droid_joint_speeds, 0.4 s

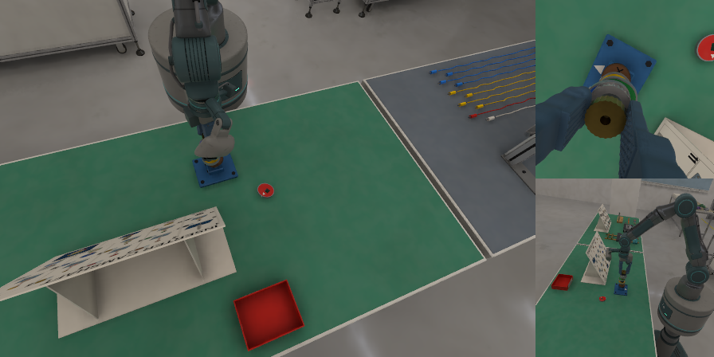R joints 29 22 116 -1 42 69, 442 -228 167, -1 -1 -100, 99 -12 -1, 32. Torso joints 204. Base. Camera 828 -401 746, -33 34 -88, 62 78 7

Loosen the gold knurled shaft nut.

[-0.04, -0.06, 0.09, 0.01, -0.04, -2.21, 1.00, 0.000, 0.000, 0.000, 0.000]
